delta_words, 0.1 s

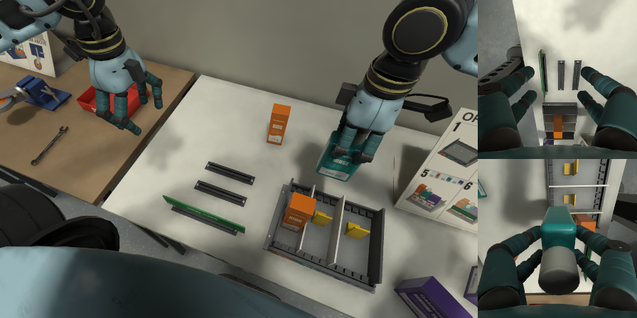R 206 340 249, 3 100 -2, -37 0 -93, 34, tips 19 -24 131, 19 26 131, -19 26 131, -19 -24 131. L -198 328 319, 0 100 0, 38 0 93, 57, tips 19 37 131, 19 -37 131, -19 -37 131, -19 37 131. Base. Head 22 57. Camera 1483, 0 84 54, 100 0 0

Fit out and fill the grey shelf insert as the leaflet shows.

R right 1 up 1 near 3 close 15t500515495i500476491m500477492r500523491 L up 1 near 3 tipaway 0 close 1t500500500i500500500m500501500r500500500 B454481500
